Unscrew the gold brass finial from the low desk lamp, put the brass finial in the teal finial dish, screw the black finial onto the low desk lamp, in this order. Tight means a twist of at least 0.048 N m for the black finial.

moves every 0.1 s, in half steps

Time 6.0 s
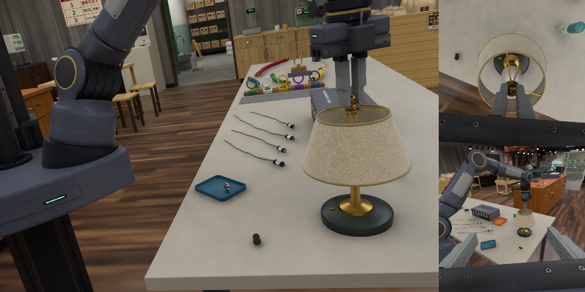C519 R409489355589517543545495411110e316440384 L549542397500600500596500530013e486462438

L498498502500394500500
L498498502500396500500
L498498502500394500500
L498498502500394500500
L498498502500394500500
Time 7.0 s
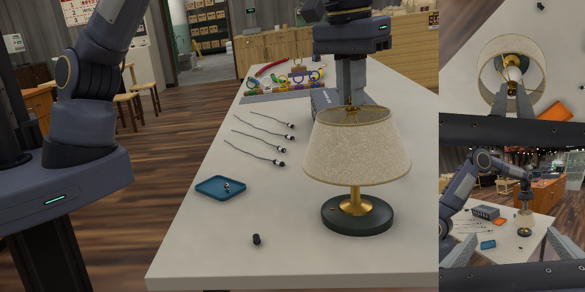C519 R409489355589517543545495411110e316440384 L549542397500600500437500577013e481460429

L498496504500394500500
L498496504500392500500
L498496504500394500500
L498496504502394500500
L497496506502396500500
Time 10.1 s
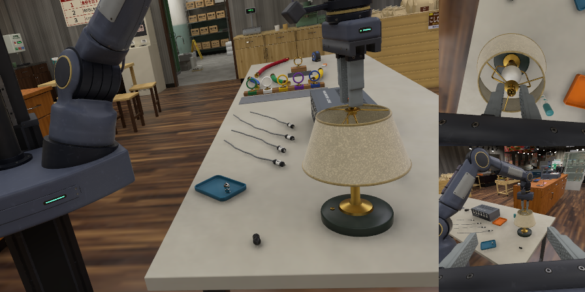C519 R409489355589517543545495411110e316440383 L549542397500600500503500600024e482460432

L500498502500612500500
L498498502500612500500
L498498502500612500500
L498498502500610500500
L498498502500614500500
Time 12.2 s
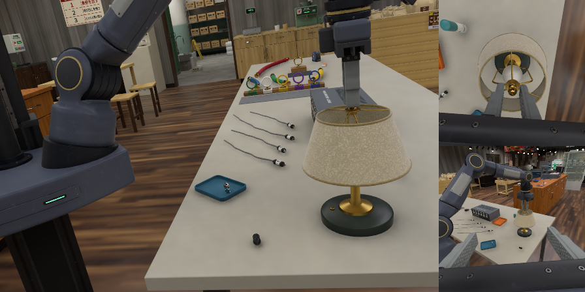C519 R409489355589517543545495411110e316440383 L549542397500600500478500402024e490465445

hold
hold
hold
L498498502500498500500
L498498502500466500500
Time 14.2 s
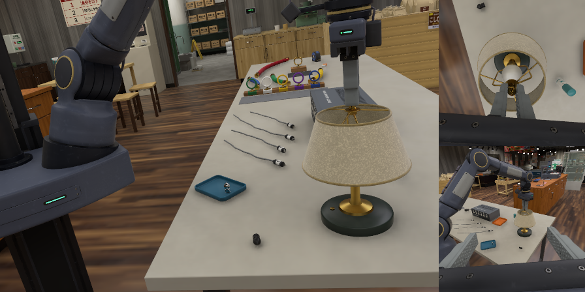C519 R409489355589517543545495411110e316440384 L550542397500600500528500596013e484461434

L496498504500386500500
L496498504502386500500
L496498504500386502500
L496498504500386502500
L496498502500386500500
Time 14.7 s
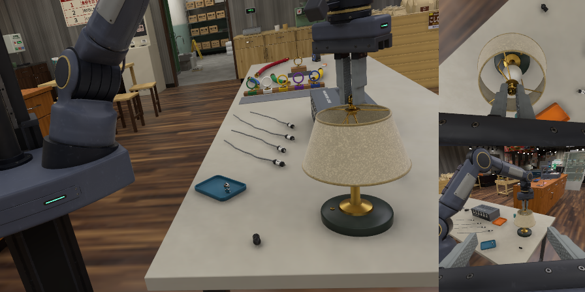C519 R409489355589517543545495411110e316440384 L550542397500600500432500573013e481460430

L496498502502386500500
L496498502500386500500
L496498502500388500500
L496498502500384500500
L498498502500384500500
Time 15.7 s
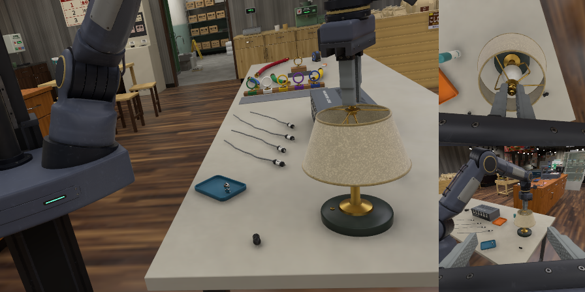C519 R409489355589517543545495411110e316440384 L549542397500600500438500421013e477461419

hold
L498498502500502500511
hold
hold
hold
hold
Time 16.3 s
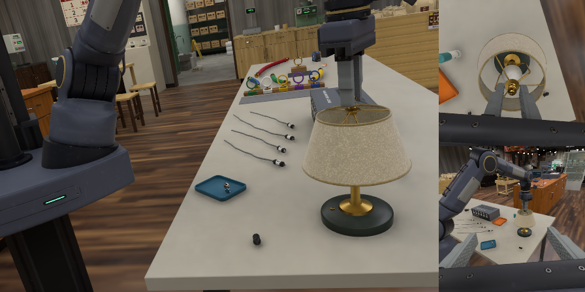C519 R409489355589517543545495411110e316440384 L549542397500600500438500422024e477461419

hold
hold
L498498502500532500500
L498498502500578500500
L498498502500606500500
L498498502500614500500
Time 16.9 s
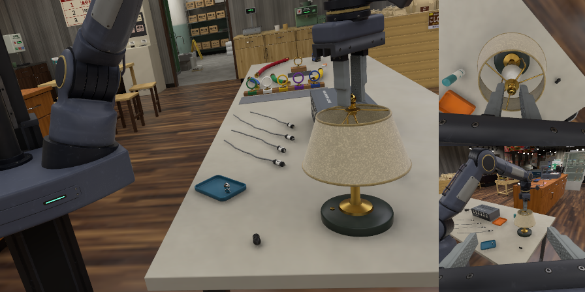C519 R409489355589517543545495411110e316440384 L549542397500600500409500458024e478461422

L498498502500614500500
L498498500500614500500
L498498500500612500500
L500498502500614500500
L500498502500614500500
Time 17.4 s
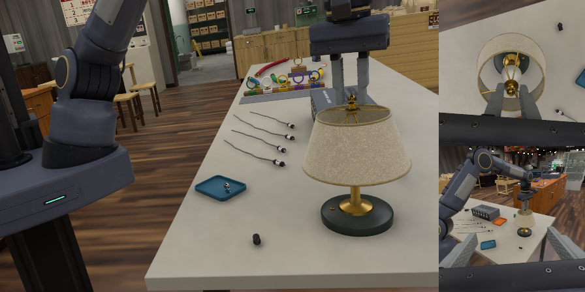C519 R409489355589517543545495411110e316440384 L549542397500600500418500557024e481460428

L498498502500614500500
L498498502500616500500
L498496500500614500500
L498496500500612500500
L498498502500614500500
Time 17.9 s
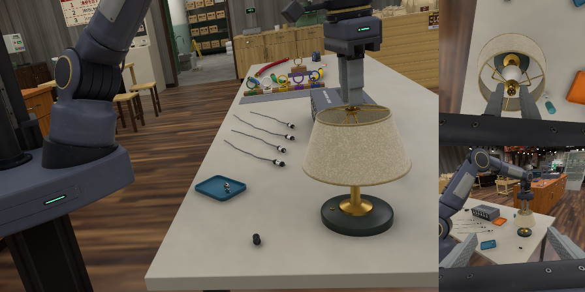C519 R409489355589517543545495411110e316440384 L549541397500600500507500600024e483461433

L498500502500616500500
L498500502500612500500
L498498502500612500500
L498498502500614500500
L498498500500616500500
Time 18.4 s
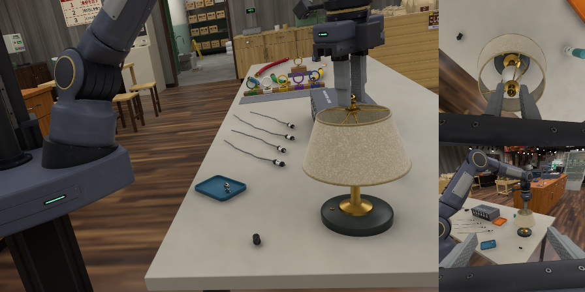C519 R409489355589517543545495411110e316440384 L549542397500600500590500544024e485462437

L498498500500616500500
L498498502500614500500
L498498502500612500500
L498498502500612500500
L498498500500614500500
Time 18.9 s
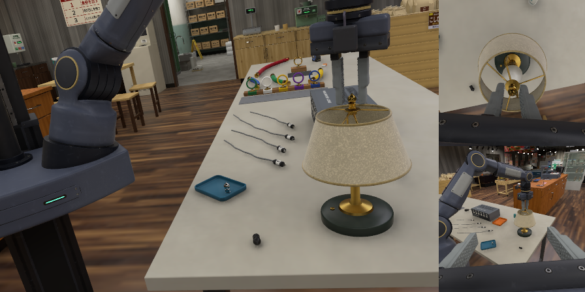C519 R409489355589517543545495411110e316440384 L549542397500600500583501444024e488463441

L498498502500612500500
L498498502498614500500
L498498502498614500500
L498498502500614498500
L498498500500580498500
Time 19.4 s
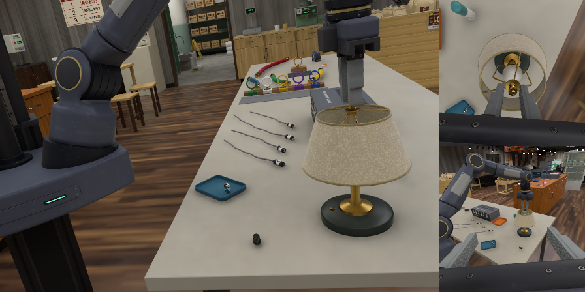C519 R409489355589517543545495411110e316440384 L549542397500600500494500400024e490465445

L498498500500534500500
hold
L498498500500500500476
hold
L498498502
hold
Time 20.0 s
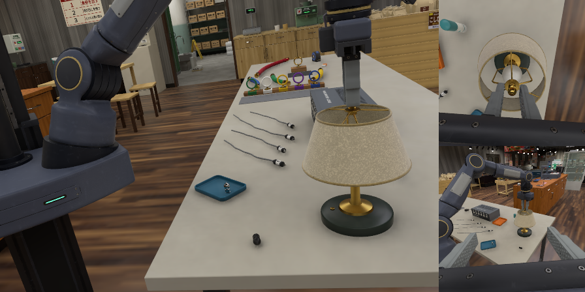C519 R409489355589517543545495411110e316440384 L549542397500600500479500402024e490465445

hold
hold
hold
L498498502500468500500
L498498502500422500500
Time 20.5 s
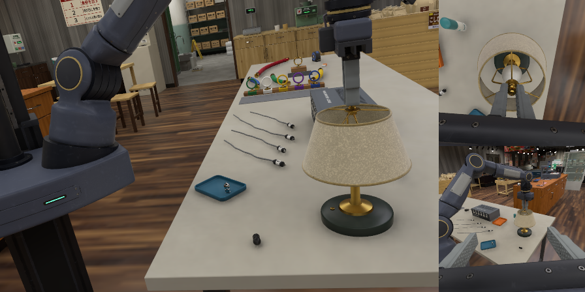C519 R409489355589517543545495411110e316440384 L549542397500600500487500401013e490465445

L498498502500394500500
L498498502500388500500
L498498504500388500500
L498498504500386500500
L498498504500386500500
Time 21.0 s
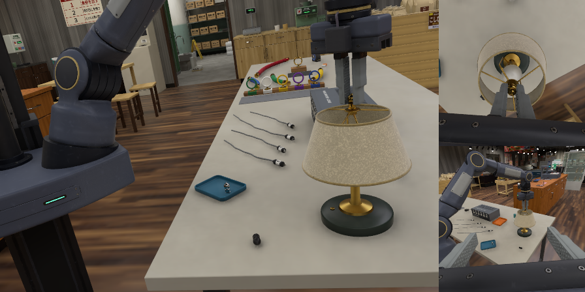C519 R409489355589517543545495411110e316440384 L549542397500600500577500436013e487463441

L498498504502384500500
L498498504502388500500e497498490
L498498504500388500500
L498498504500384500500
L498498504500384500500
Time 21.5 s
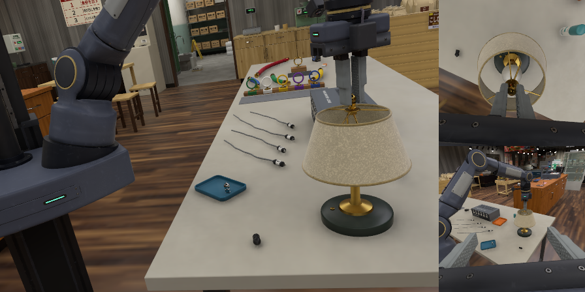C519 R409489355589517543545495411110e316440384 L549542397500600500594500535013e486462438

L496498504500388500500
L496498504500388500500
L496498504500386502500
L496498504500386502500
L496498504500384502500
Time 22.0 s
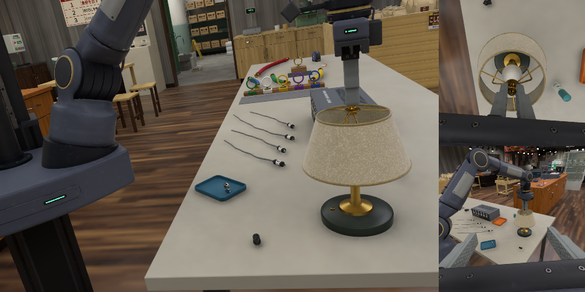C519 R409489355589517543545495411110e316440384 L550541397500600499517500598013e483460434

L496498504502388502500
L496498504502388500500
L496498502500386500500
L496498502500388500500
L496498502500388500500
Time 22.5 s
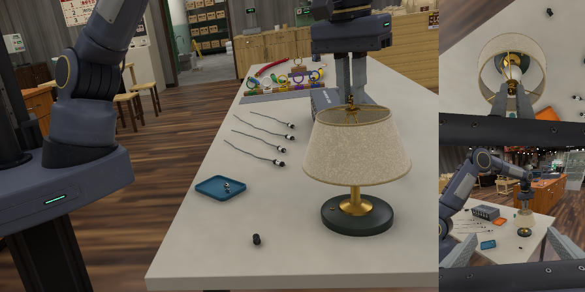C519 R409489355589517543545495411110e316440384 L550541397500600500431500572013e481460429

L496498502500388500500
L496498502500388500500
L496498502500384500500
L498498502500384500500
L498498502500386500500
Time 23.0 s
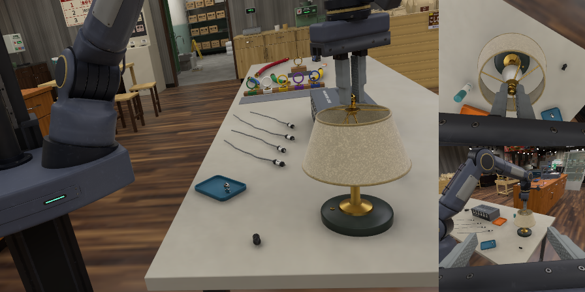C519 R409489355589517543545495411110e316440384 L549541397500600500406500467013e478460423

L498498502500388500500
L498498502500420500500
L498498502500466500500
hold
hold
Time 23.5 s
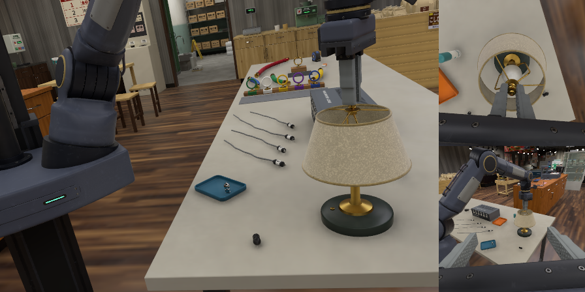C519 R409489355589517543545495411110e316440384 L549541397500600500438500422013e477461419

L498498502500500500512
hold
hold
hold
hold
hold
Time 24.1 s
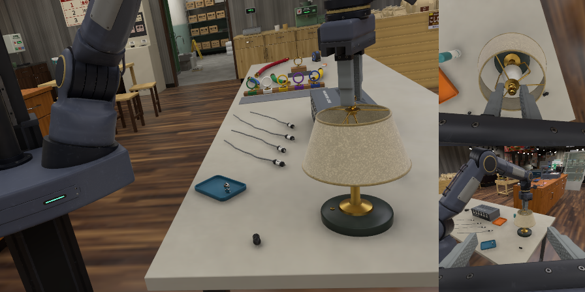C519 R409489355589517543545495411110e316440383 L549541397500600500438500421025e477461419

L498498502500514500500
L498498502500556500500
L498498502500594500500
L498498500500610500500
L498498502500612500500
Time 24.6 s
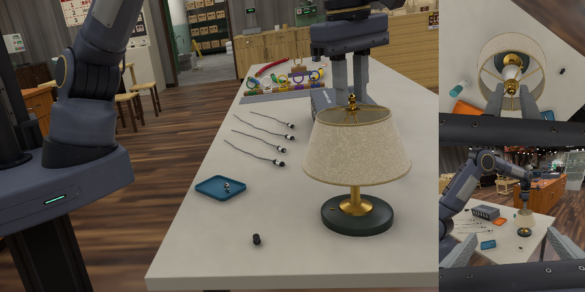C519 R409489355589517543545495411110e316440383 L549541397500600500405500468025e478460423

L498498502500614500500
L498498502500616500500
L498498502500614500500
L498498502500614500500
L500498502500614500500
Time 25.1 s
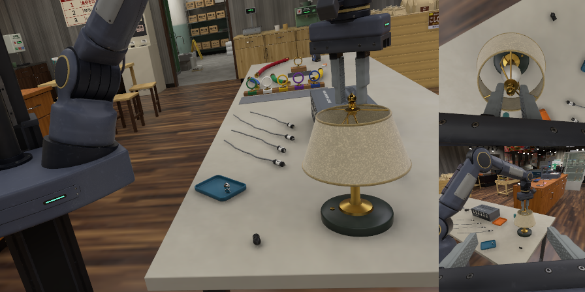C519 R409489355589517543545495411110e316440383 L549541397500600500432500573025e481460428

L500498500500616500500
L498498500500612500500
L498498502500614500500
L498498502500612500500
L498498502500612500500
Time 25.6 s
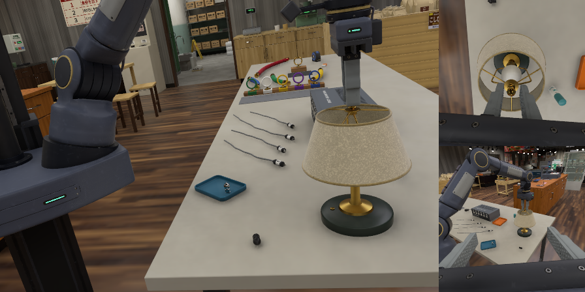C519 R409489355589517543545495411110e316440383 L549541397500600500528500596025e483460433

L498498502500612500500
L498498500500614500500
L498498500500612500500
L498498502500614500500
L498498502500614500500
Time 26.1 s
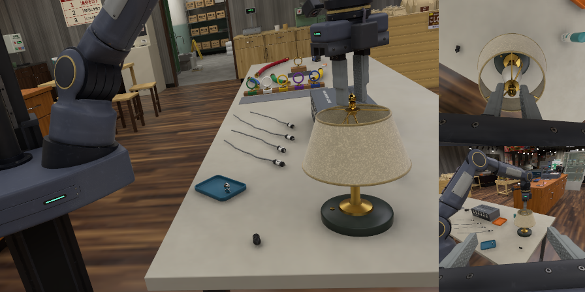C519 R409489355589517543545495411110e316440383 L549541397500600500597500523025e485462438

L498498502500612500500
L498498502500612500500
L498498500500612500500
L498498500500612500500
L498498502500614500500
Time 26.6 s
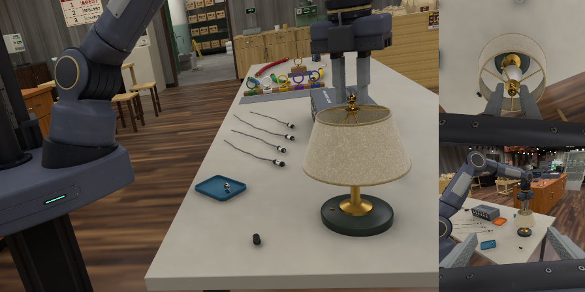C519 R409489355589517543545495411110e316440383 L549541397499600500570501429025e488463441

L498498502500614500500
L498498502500616500500
L498498500498612500500
L498498500498600500500
L498500502500558500500
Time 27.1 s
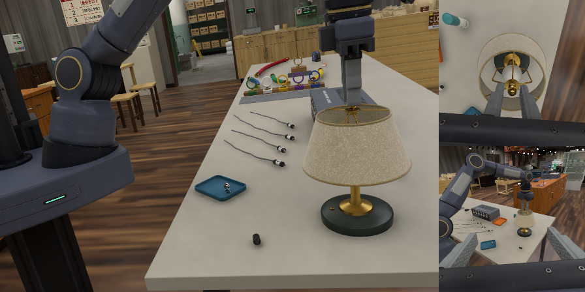C519 R409489355589517543545495411110e316440383 L549541397500600500481500402025e490465445

hold
hold
L498496502498500498476
hold
L498498502500500500500
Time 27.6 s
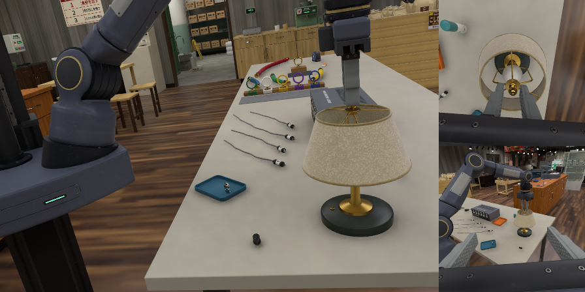C519 R409489355589517543545495411110e316440383 L549541397500600500478500402025e490465446

hold
L498498500
hold
L498498502500486500500
L498496502500444500500
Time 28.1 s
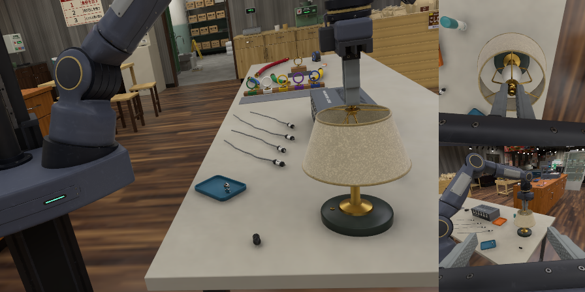C519 R409489355589517543545495411110e316440383 L549541397500600500486500401012e490465445

L498496502500406500500
L498496502500388500500
L498496502500386500500
L498496504502388500500
L498496504502388500500
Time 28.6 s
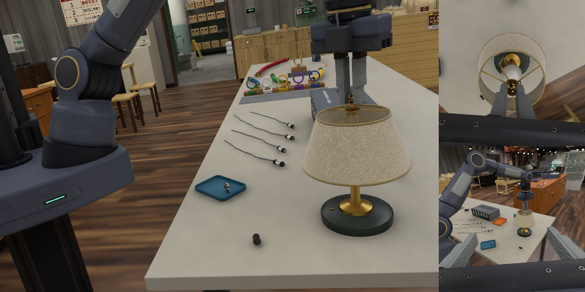C519 R409489355589517543545495411110e316440384 L549541397500600500577500436012e488463442

L498496504500388500500
L498496504500388500500
L498496504502386500500e495498487
L498496504502386500500
L498496504500386500500
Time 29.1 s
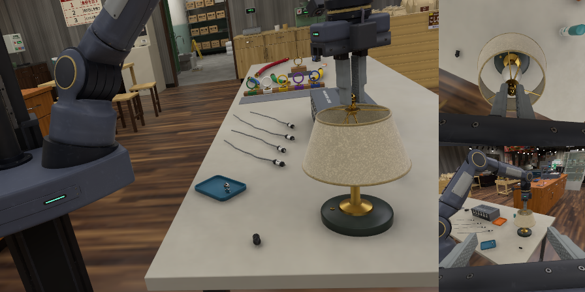C519 R409489355589517543545495411110e316440384 L549541397500600500594500535012e486462438

L498496504500386500500
L496496504500388500500
L496496504500386500500
L496496504500384502500
L496496504500384502500
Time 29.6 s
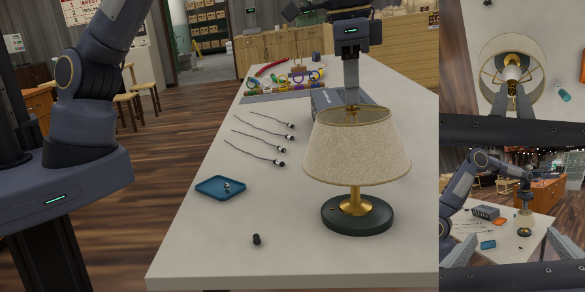C519 R409489355589517543545495411110e316440384 L550541397500600499528501596012e483460434

L496496504502388500500
L496496504502386500500
L496496502500386500500
L496496502500388500500
L496496502500386500500
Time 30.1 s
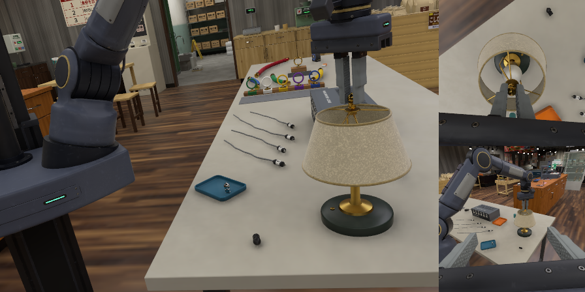C519 R409489355589517543545495411110e316440384 L549541397500600500424500565012e481460429

L496496502500386500500
L496496502500386500500
L498496502500388500500
L498496502500388500500
L498496502500386500500
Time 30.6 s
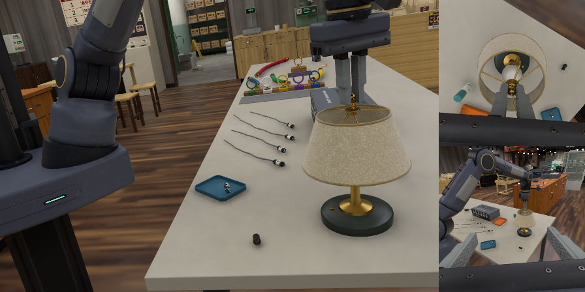C519 R409489355589517543545495411110e316440384 L549541397500600500405500468012e479460423

L498496502500388500500
L498496502500398500500
L498496502500440500500
hold
hold
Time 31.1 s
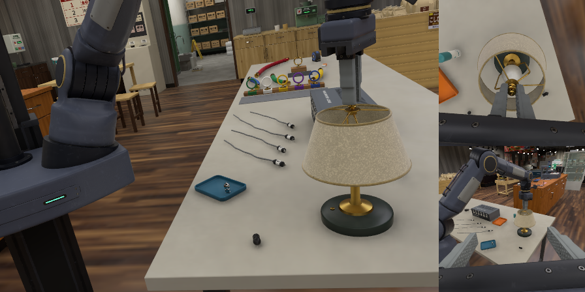C519 R409489355589517543545495411110e316440384 L549541397500600500438500421012e477461419

hold
hold
hold
L498494502
hold
hold
L498494502500500500512
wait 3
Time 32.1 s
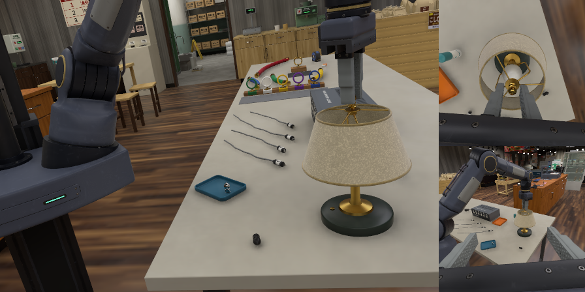C519 R409489355589517543545495411110e316440384 L549541397500600500438500421024e477461419

hold
hold
L498500502500514500500
L498500502500556500500
L498498502500594500500
L498498502500610500500
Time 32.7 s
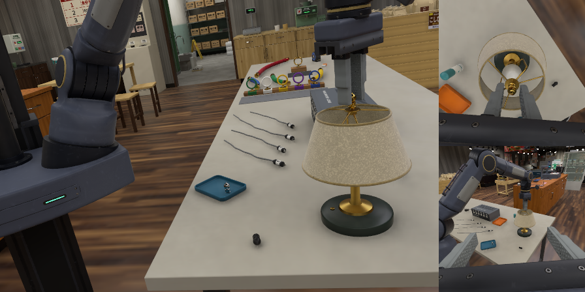C519 R409489355589517543545495411110e316440383 L549541397500600500414500450024e478461421

L498498502498612500500
L498498502498614500500
L498498502500612500500
L498498502500612500500
L498498500500616500500
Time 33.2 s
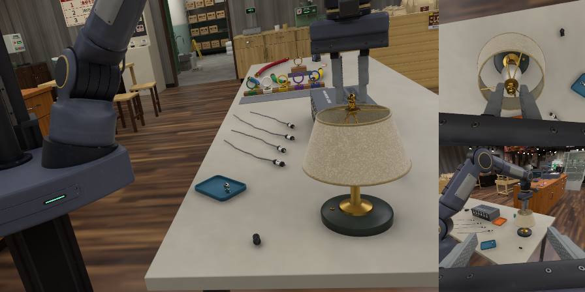C519 R409489355589517543545495411110e316440383 L549541397500600500413500548024e480460427

L500498502500612500500
L498496500500614500500
L498496502500614500500
L498498502500614500500
L498500502500614500500
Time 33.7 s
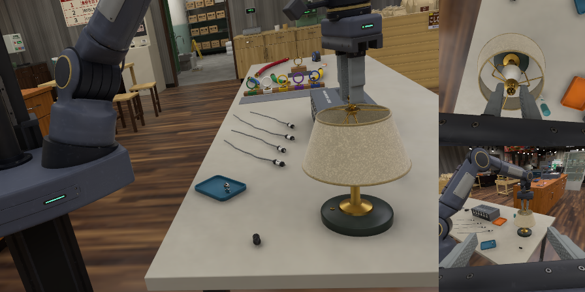C519 R409489355589517543545495411110e316440383 L549541397500600500498500600024e483460432

L498498502500612500500
L498498502500614500500
L498498500500614500500
L498498500500614500500
L498498502500614500500
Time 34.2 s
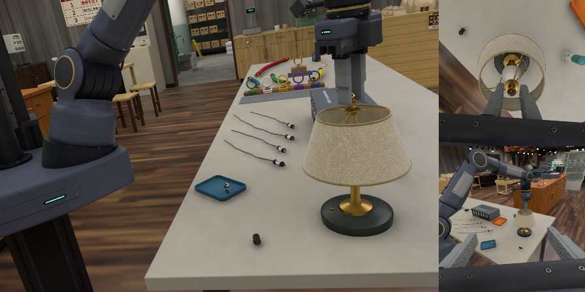C519 R409489355589517543545495411110e316440383 L549541397500600500585500553024e485461437

L498498502500612500500
L498498502500612500500
L498498500500616500500
L498498500500612500500
L498498502500612500500
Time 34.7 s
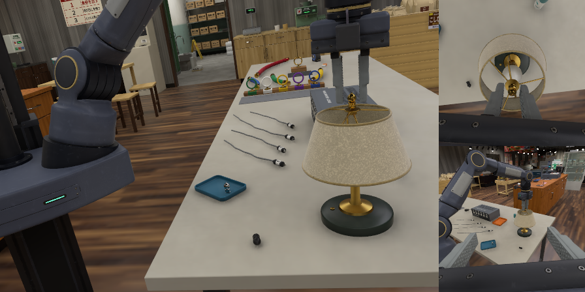C519 R409489355589517543545495411110e316440383 L549541397500600500589500454024e487463441

L498498502500614500500
L498498502498612500500
L498498502498614500500
L498498502500614500500
L498498500500600500500
